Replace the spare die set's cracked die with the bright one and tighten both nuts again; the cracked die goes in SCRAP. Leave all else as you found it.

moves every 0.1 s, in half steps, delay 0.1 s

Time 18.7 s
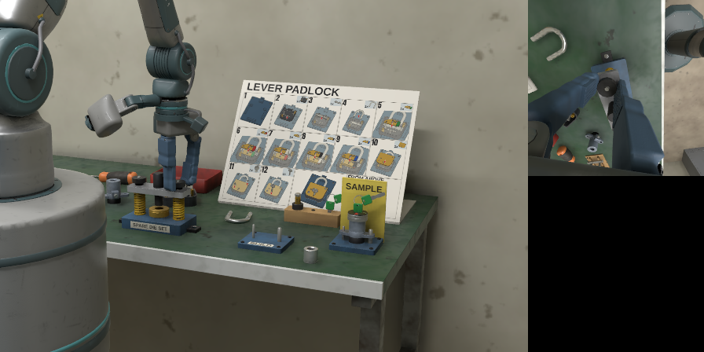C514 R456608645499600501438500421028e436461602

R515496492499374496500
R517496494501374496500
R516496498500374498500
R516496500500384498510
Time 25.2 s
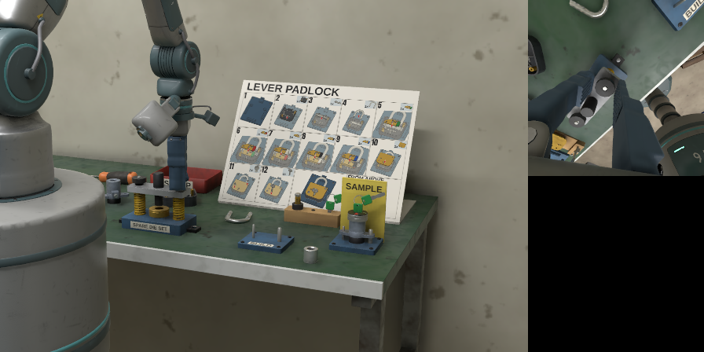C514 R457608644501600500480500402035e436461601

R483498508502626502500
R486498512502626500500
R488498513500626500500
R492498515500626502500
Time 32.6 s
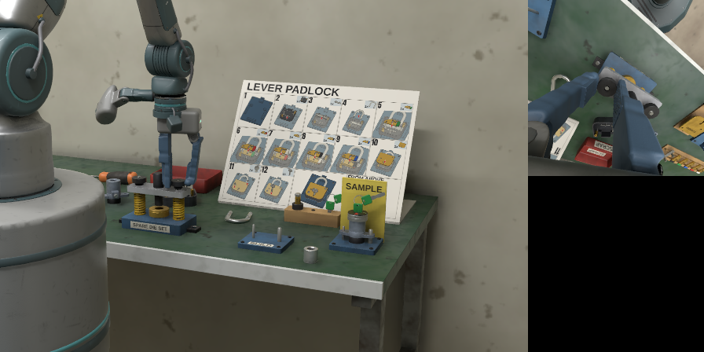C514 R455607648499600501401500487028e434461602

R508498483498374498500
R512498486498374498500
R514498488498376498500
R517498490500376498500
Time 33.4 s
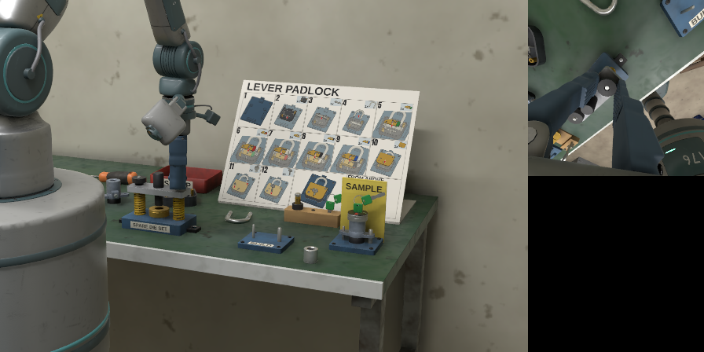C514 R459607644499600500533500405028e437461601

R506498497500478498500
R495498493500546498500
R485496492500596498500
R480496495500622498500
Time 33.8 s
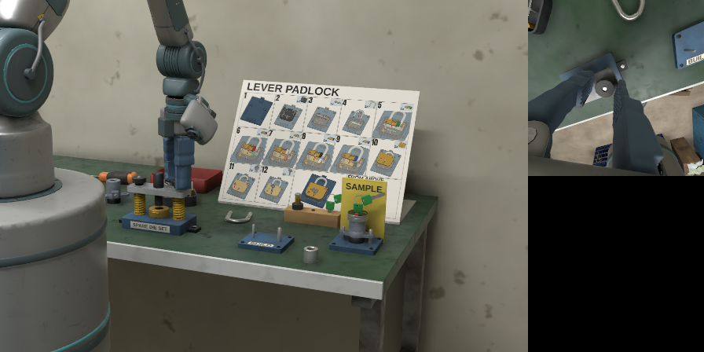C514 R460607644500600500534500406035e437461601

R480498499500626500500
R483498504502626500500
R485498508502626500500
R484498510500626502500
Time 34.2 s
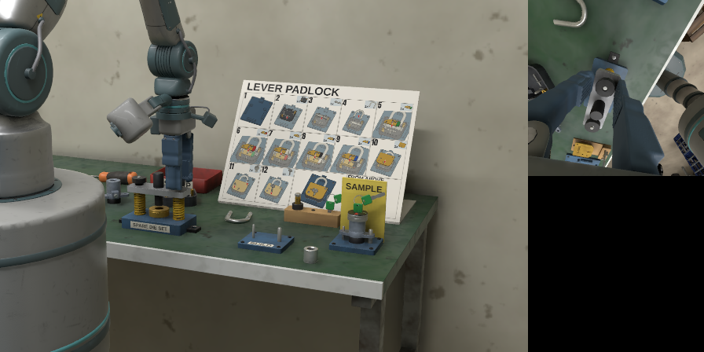C514 R456607644501600500449501414035e435460601

R488498513500626502500
R492498515502626500500
R496498514502618500489
R501498508502576500500
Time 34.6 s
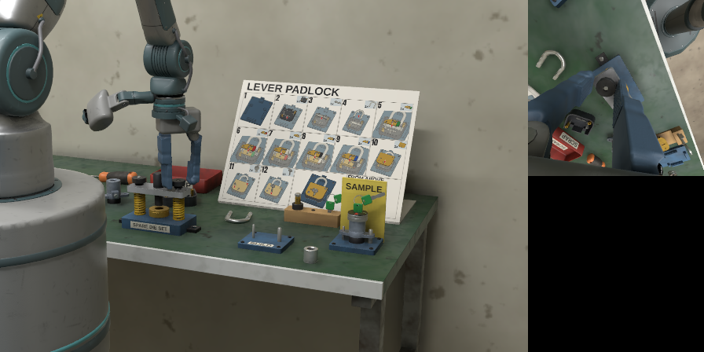C514 R454607647501600500401500486035e434461603

R504498503500522500500
R501496492500454500500
R502496486502404500500
R506496485502378500495
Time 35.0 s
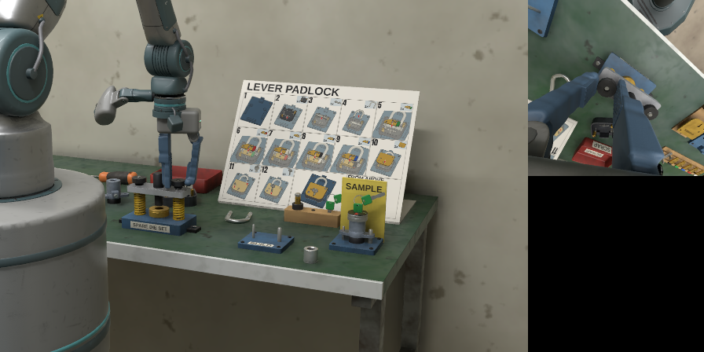C514 R455607647500600500401500487028e434461602

R508496485500374500500
R512496486498374498500
R514496488499374496500
R515496492499376496500
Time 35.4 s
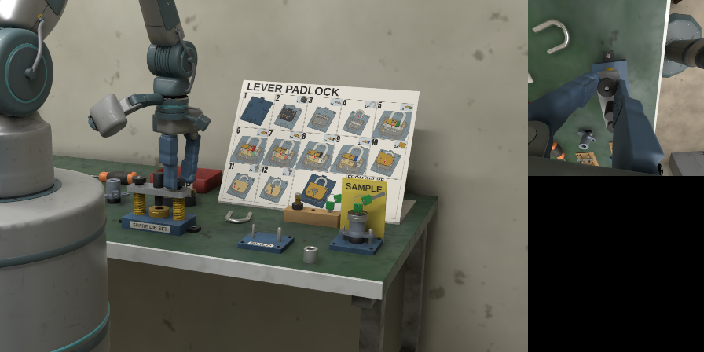C514 R456607645499600501448500415028e436460601

R517496496500376498500
R516496498500374498500
R516496500500382498510
R512496500501424496507
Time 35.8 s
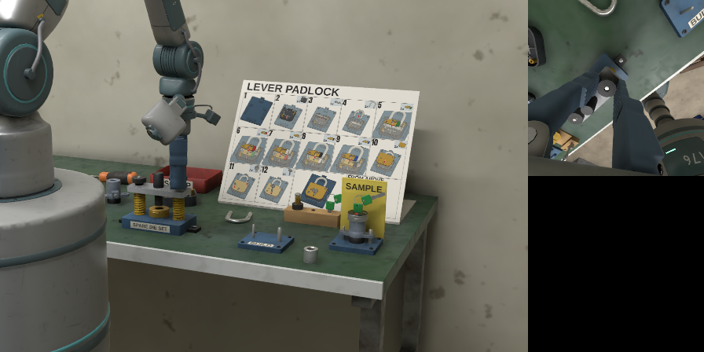C514 R459607645499600500533500406028e437461601

R507498495501478496500
R497498492500546498500
R487498492500596500500
R480496495500622500500
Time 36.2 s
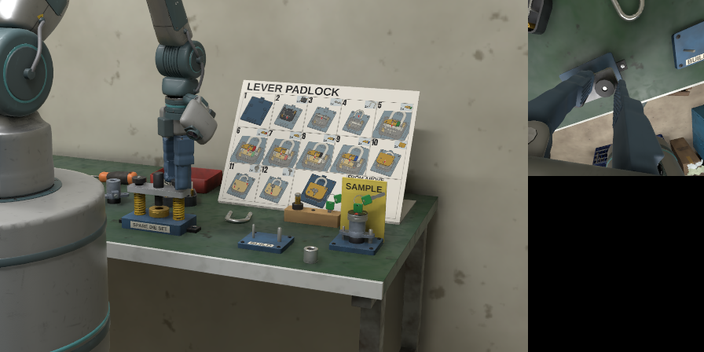C514 R460607644500600500534500406035e437461601

R480498499500626500500
R481498503500626500500
R483498508500626500500
R484498510500626500500
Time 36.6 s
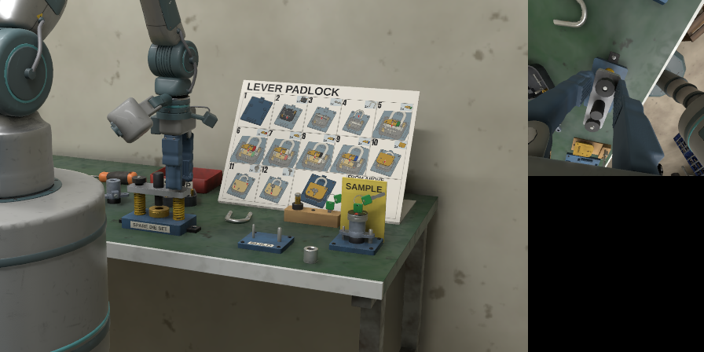C514 R456607644500600500449500414035e435460601

R488498513502626500500
R494498515502626500500
R496496516502618500489
R501498510500576502500
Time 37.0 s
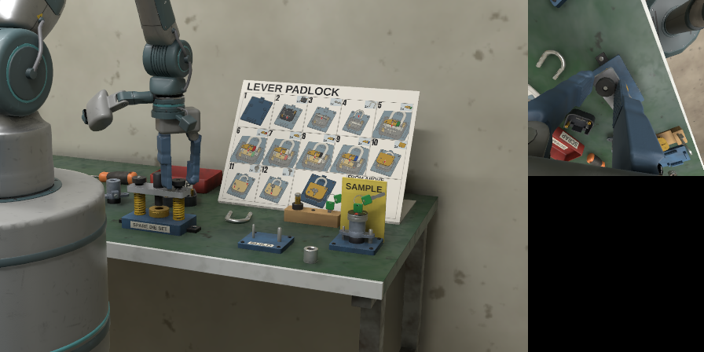C514 R454607648500600500400500495035e434461603

R504498503502530500500
R503498496502504500500
R501498496
hold
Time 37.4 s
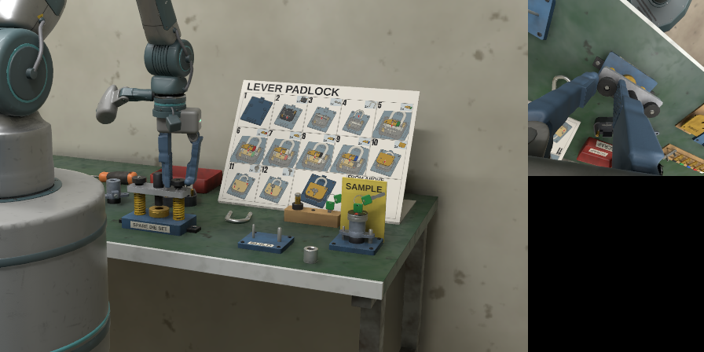C514 R455607649500600501400500509028e434461603

R501498496500500500495
hold
hold
R501498490500450500500
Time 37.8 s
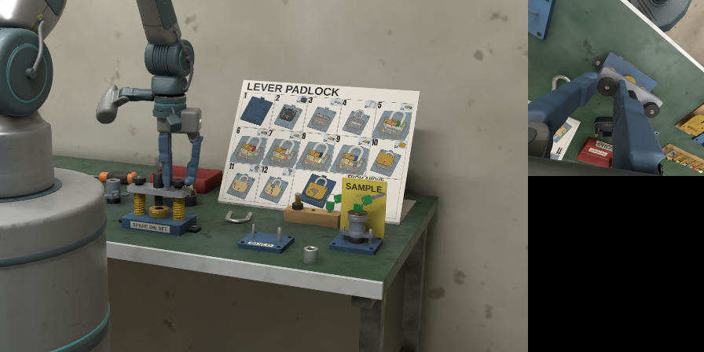C514 R455607649500600501400500509028e434461603

R502498484500400500500
R505498480500376500500
R508498483498374498500
R512498484498374498500
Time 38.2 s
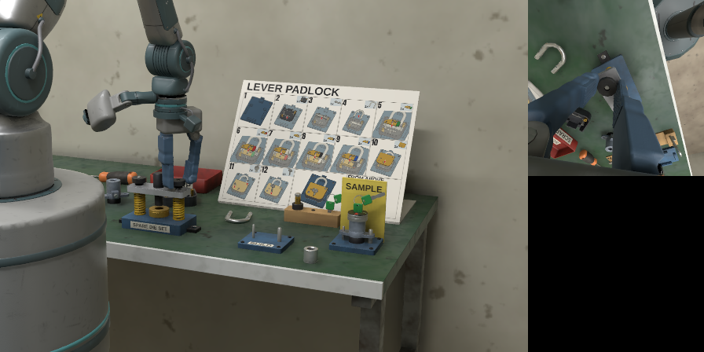C514 R455607646499600501422500437028e435460602

R514498488498374498500
R517498490499374496500
R519498495501374496500
R518498498500374498500
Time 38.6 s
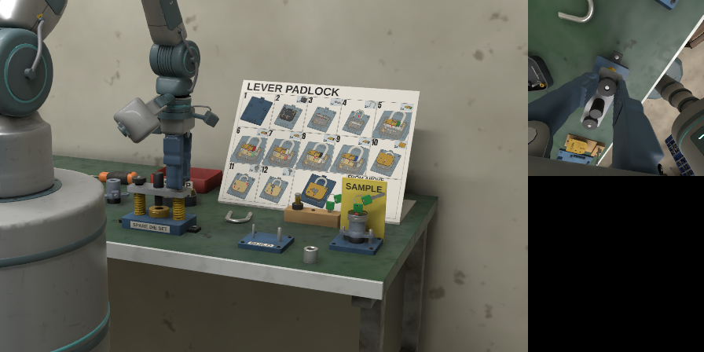C514 R458607644499600500500500400028e436461601

R518498500500382498510
R514498500501422496507
R506498497503476496500
R495498493500544498500
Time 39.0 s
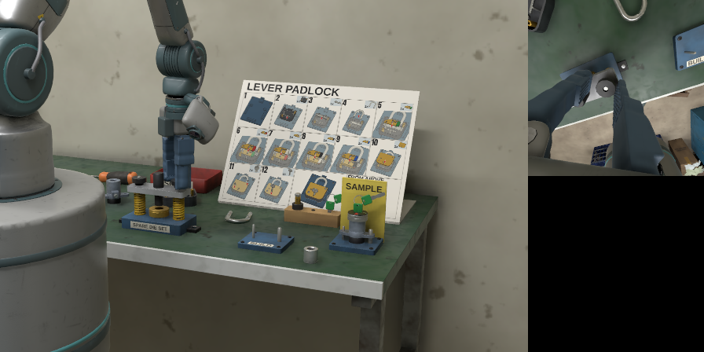C514 R460607644500600500552500415035e438461601

R487496492500596500500
R482498496500622500500
R480498499500626500500
R481498503500626500500
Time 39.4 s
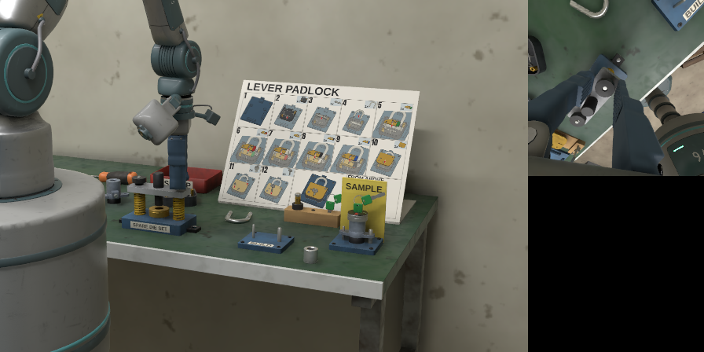C514 R457607644500600500480500402035e436460601

R483496508500626500500
R484498510500626500500
R488498513502626500500
R494498515502626502500
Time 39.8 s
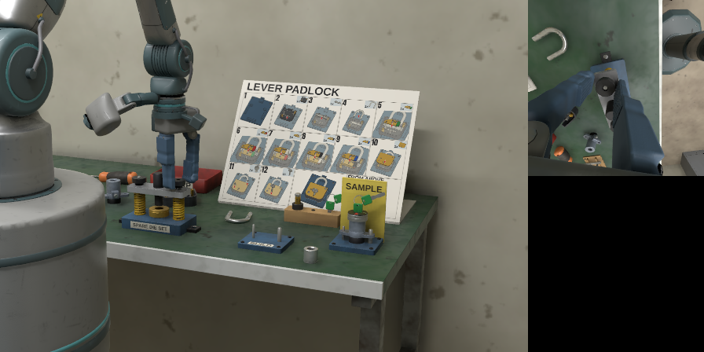C514 R454607646501600500411501454035e434461602

R496496516502618502489
R501498508502576500500
R502498500500522500500
R501498490500456500500
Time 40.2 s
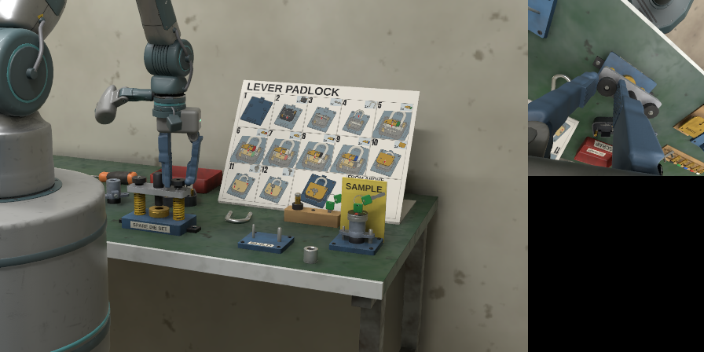C514 R455607648500600500400500507028e434461603

R502498484500404500500
R504498482500378500495
R508498483500372500500
R512498486500374498500
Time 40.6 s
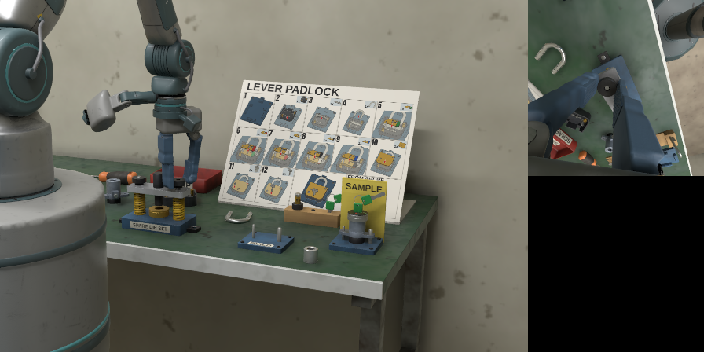C514 R455607646499600501423500437028e435460602

R514498488498376498500
R515498492498376498500
R517498494500374498500
R518498498500374498500
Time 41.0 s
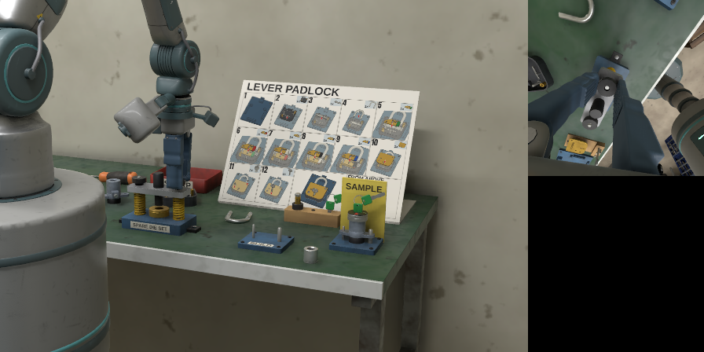C514 R458607644499600500500500400028e437461601

R516498500501384496510
R512498500501424496507
R507498495501478496500
R499498492500544498500
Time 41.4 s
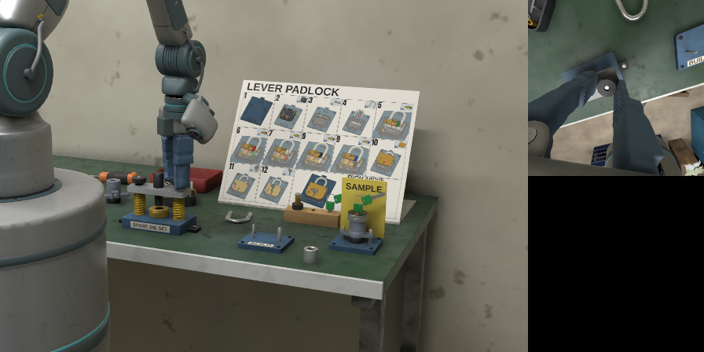C514 R460607644499600500552500415035e438461601

R487498492500596498500
R480498497500622500500
R480498499500626500500
R483496504500626500500
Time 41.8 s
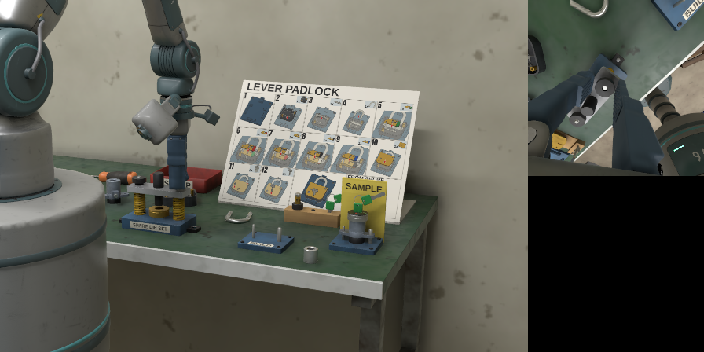C514 R457607644500600500480500402035e436460601

R483496508500626500500
R484498512502626500500
R488498513502626500500
R494498515502626502500
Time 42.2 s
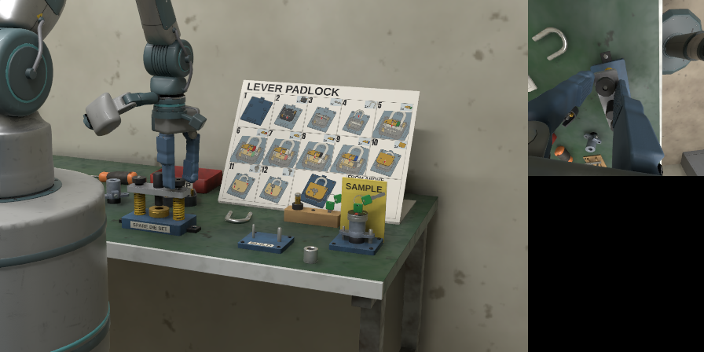C514 R454607646501600500411501454035e434460602

R496498516502618502489
R499498508500576500500
R502498500500530500500
R501496496
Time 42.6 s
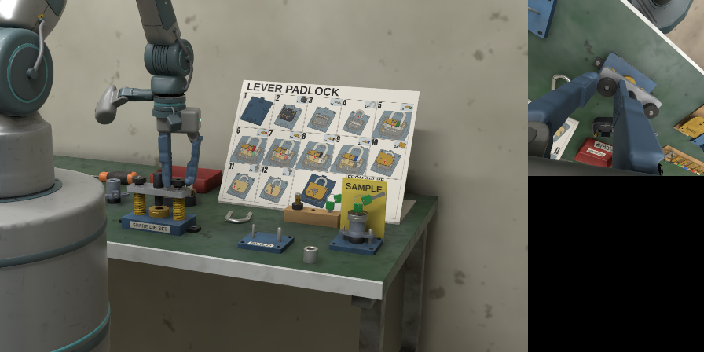C514 R455607648500600500400500509028e434461603

hold
R501496496500500500495
hold
hold
hold
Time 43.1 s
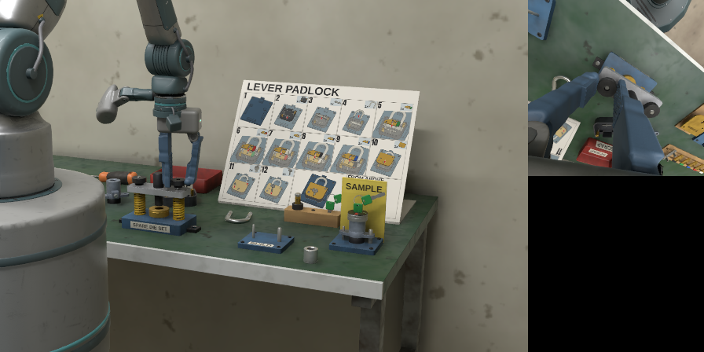C514 R455607648500600500400500509028e434461603

R499496490500450500500
R500496484500400500500
R504496482500374500500
R508494483500376500500
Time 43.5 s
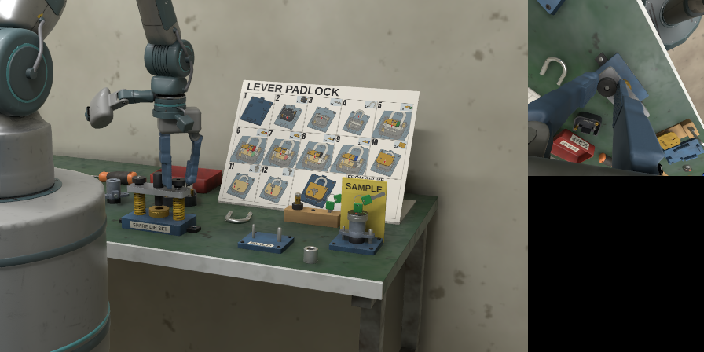C514 R455607647499600501411500455028e434461602

R512494486498376498500
R514494488498374498500
R516494490500374498500
R517494494500376498500
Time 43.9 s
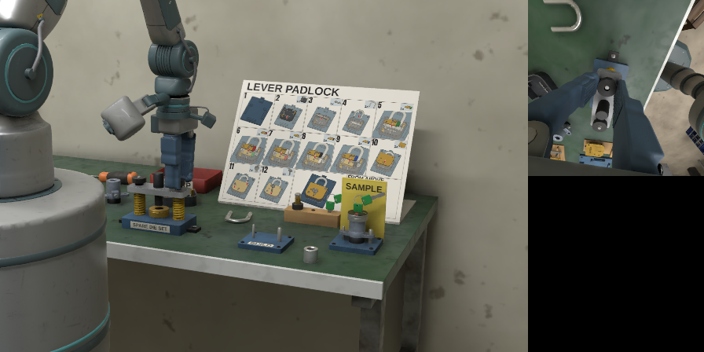C514 R457607644498600500478500402028e436460601

R518492498501376496500
R516492502501382496500
R510496501500424498500
R504498501500470498500
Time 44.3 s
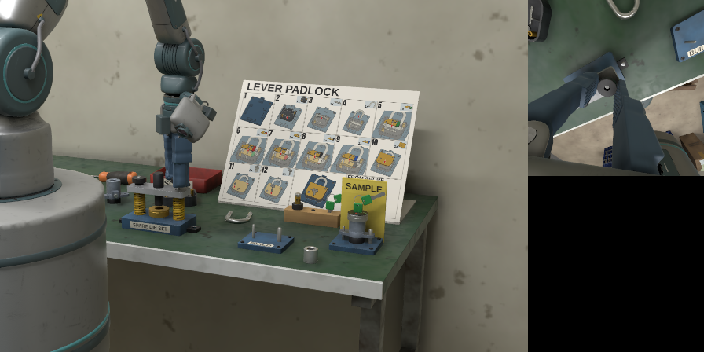C514 R460606645499600500552500414028e437461601

hold
hold
R502480498
R503466496
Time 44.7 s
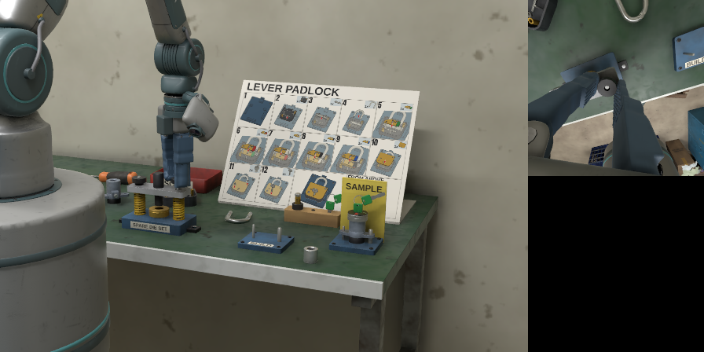C514 R460606645500600500553500415028e437460600

R509464493502508500500
R517476490500516500500
R524490487500522500500
R530500486500526500500
